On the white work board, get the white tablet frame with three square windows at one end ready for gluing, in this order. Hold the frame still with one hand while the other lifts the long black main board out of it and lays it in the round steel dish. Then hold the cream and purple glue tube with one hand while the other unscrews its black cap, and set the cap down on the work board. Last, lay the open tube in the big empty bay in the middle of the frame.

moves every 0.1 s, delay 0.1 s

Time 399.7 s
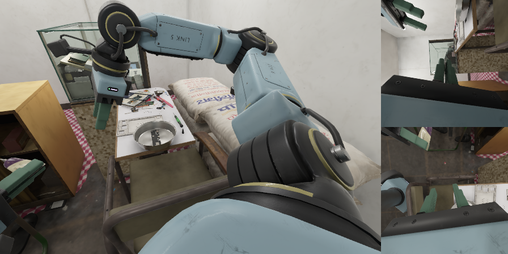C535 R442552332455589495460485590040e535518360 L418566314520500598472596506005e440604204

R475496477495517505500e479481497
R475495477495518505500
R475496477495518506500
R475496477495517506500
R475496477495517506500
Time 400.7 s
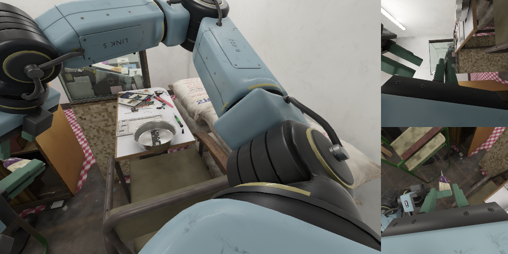C534 R413553310441580512519499598040e503502351 L418566314520500598472596506005e440604204

R491512502
hold
hold
hold
R495507501
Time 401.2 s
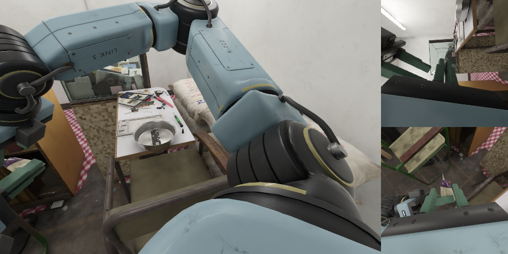C535 R411556310441580512519500598040e501503351 L418565313520500598472596506005e440604204

R490514502
R488517503
R489514502
R494508501500500501500
hold
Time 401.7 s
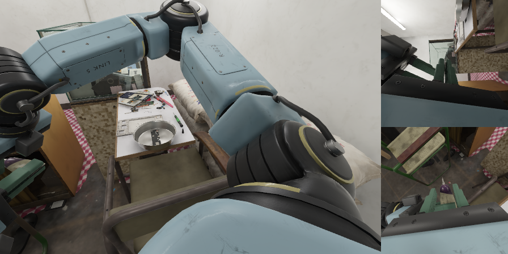C535 R406563311441580512519500598040e496507351 L418566314520500598472596506005e440604204

hold
R500500500500500500495
hold
hold
R500500500500500500495
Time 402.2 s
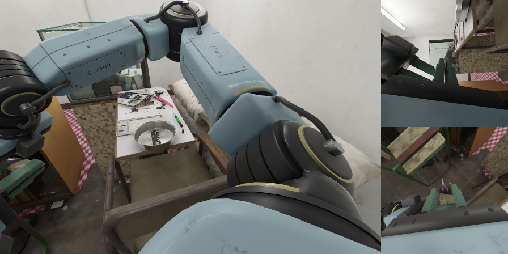C535 R406563311441580512519500598035e496507351 L418565314520500598472596506005e440604204

hold
R500500500500500500495
hold
hold
hold
R500499500500500500495
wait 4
R499499500
hold
hold
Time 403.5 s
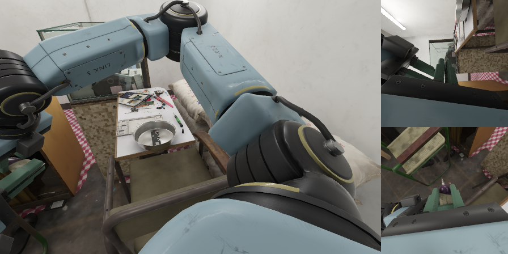C535 R406563311441580512519500598029e496507351 L418565313520500598472596506005e440604204

hold
L501501500500500500520
hold
hold
hold
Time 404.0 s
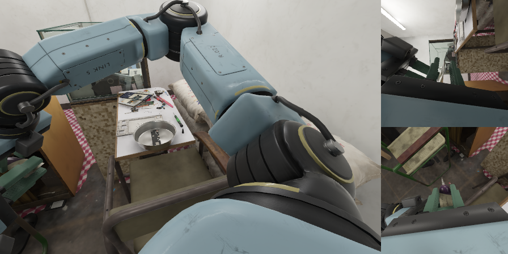C535 R406562311441580512519500598029e496507351 L418566314520500598472596506025e440604204

L498499493
L496499480
L494500468
L492500460
R503498506 L492500461
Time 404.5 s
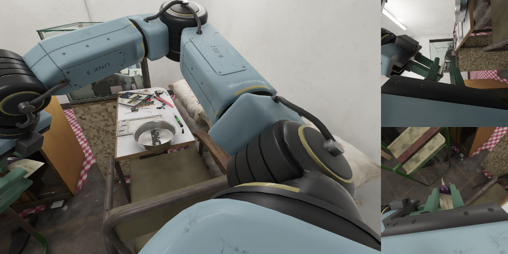C535 R406563311441580512519500598029e496507351 L416565301519500598472596506025e439607194

R509494517 L494500468
R515492531e529504512 L497500480
R519493541499501499500e537506514 L499499492
R521497546499503498500e538510513 L499500499
R522501549499504498500e536514511
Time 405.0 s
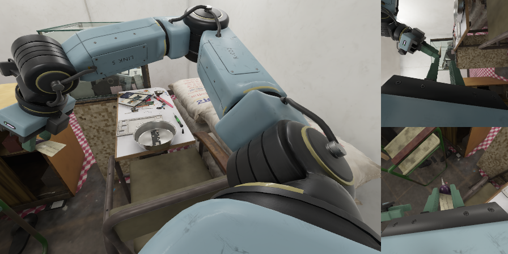C535 R415560331442581512522501598029e512510357 L414565291519500598472596506025e439608187

R522503550500504497500e535515510
R522504551500505497500e531514507 L500499500
R522505550499505497500e528514505
R522504550499505497500e526515504
R522503551499505497500e523512502
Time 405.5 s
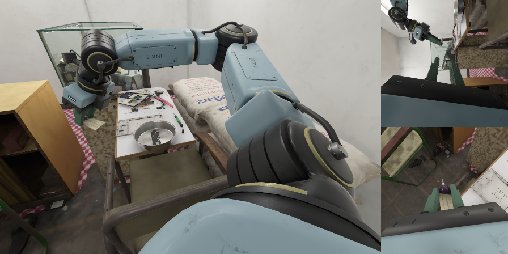C535 R428562359448584516530501595029e529518361 L414565291520500598472596506025e439608187

R522504550499505497500
R521504550500505498500
R521504550500505498500
R522507550500505497500
R521511548500505497500
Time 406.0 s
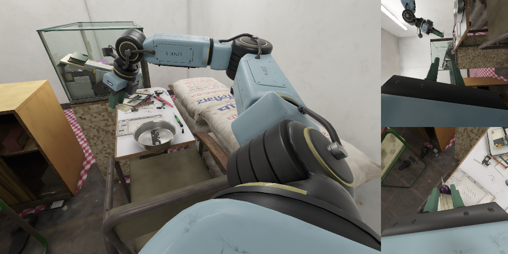C535 R439564384453586519538500593029e538524361 L414565291519500598472596506025e439608187

R517521540499504498500
R511533527499503499500
R506537515e500506501
R503532506e501502500
R501521501501500500500e501502500
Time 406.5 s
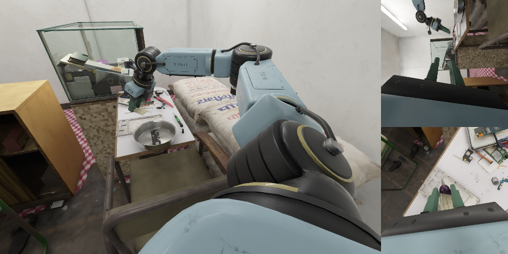C535 R444580397456588520542501591029e539528361 L414565291519500598472596506025e439608187

R500509499e501502500
Re500501500
hold
L500500500
R500505500
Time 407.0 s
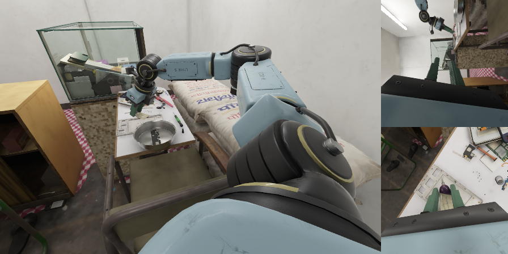C535 R445582397456588520542500591029e539528361 L414565291519500598472596506025e439608187

R501514500
R501520500500501499500
R501519500
R501513500
R501506500
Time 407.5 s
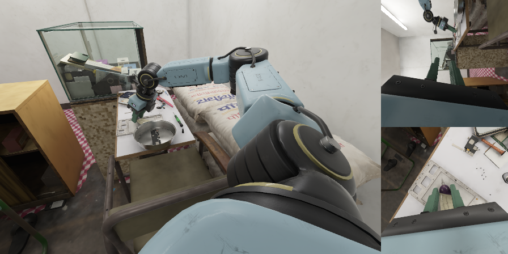C535 R445590397457588521543500590029e538530362 L414565291519500598472596506025e439608187

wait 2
R500500500
R500501500
R500503500
R500504500
R500503500
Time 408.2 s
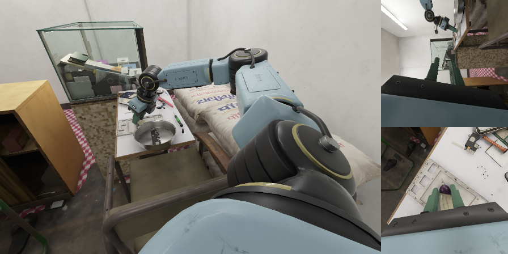C535 R445592397457588521543500590029e538530362 L414565291519500598472596506025e439608187

R500503500
R500503500
R500500500
hold
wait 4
R500500500500500500515
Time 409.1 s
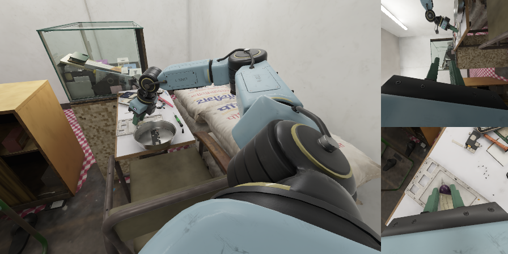C535 R445593397457588521543500590029e538530362 L414565291519500598472596506025e439608187

hold
hold
hold
R500497500
R500486500
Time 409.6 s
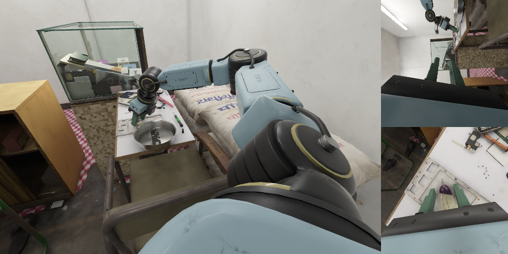C535 R445592397457588521543500590044e538530362 L414565291519500598472596506025e439608187

R500474500
R502463499
R504457498
R505453497
R506452497
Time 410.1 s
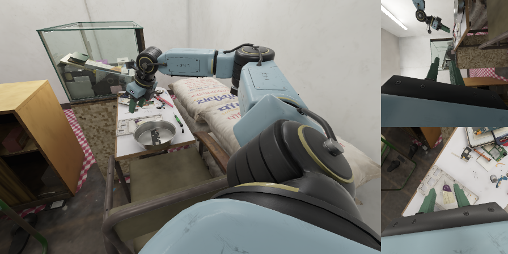C535 R446572396457588521543500590044e541527361 L414565291520500598472596506025e439608187

R506455497
R506460498
R504468498e500488498
R503477498e498490499
R501487499
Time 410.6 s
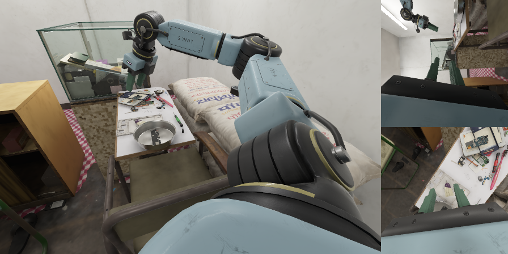C535 R449552395457588521543500590044e541523360 L414565291519500598472596506025e439608187

hold
hold
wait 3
R500501501
hold
R500501500
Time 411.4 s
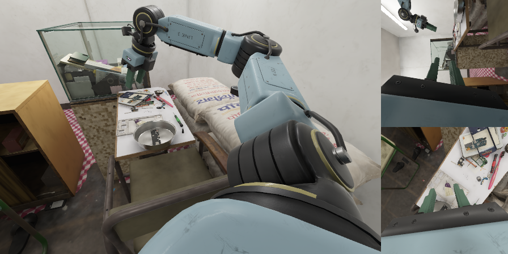C535 R449551395457588521543500590044e541522360 L414565291519500598472596506025e439608187

hold
hold
R502500501500500500516
R513500504
R525499508
R535500512
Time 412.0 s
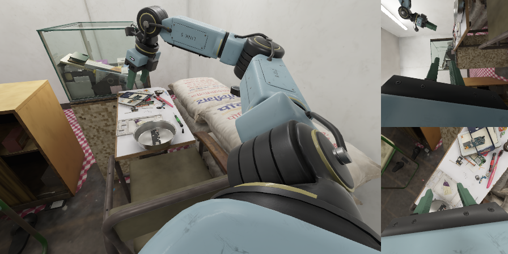C535 R457551397457588521543500590060e545525360 L414565291520500598472596506025e439608187

R538500513
R533500511
R525500508
R514500504
R505500502
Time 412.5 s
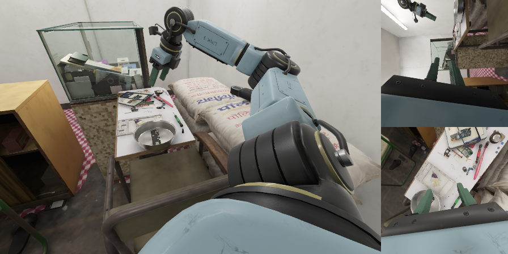C535 R470551402457588521543500590060e554532358 L414565291520500598472596506025e439608187

hold
hold
hold
hold
hold
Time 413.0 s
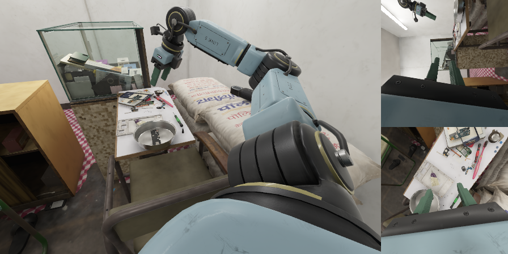C535 R470551402457588521543500590060e554532358 L414565291519500598472596506025e439608187

hold
hold
hold
hold
hold
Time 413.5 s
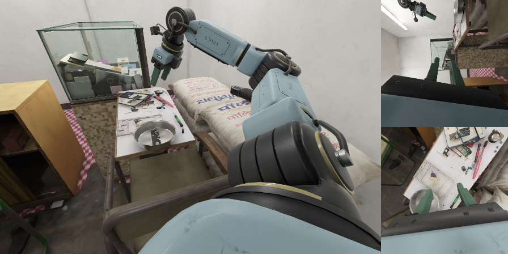C535 R470551402457588521543500590060e554532358 L414565291519500598472596506025e439608187

done
